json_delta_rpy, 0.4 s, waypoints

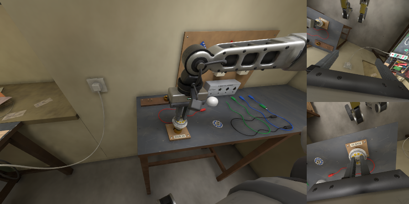R 329 -216 951, 0 0 -100, 21 98 0, 14. L 382 131 1285, 0 0 -100, 0 100 0, 110. Base. Head -20 40. Camera 120 -29 1242, 72 -26 -64, -34 -94 0

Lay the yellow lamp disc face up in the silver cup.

{"right": {"position": {"x": 0.0, "y": 0.0, "z": -8.0}, "rotation": {"roll": 0.1, "pitch": 0.0, "yaw": 0.0}, "grip": 0.09}, "left": {"position": {"x": -0.1, "y": 0.0, "z": 0.6}}, "head": {"pan": 0.1, "tilt": 0.0}}
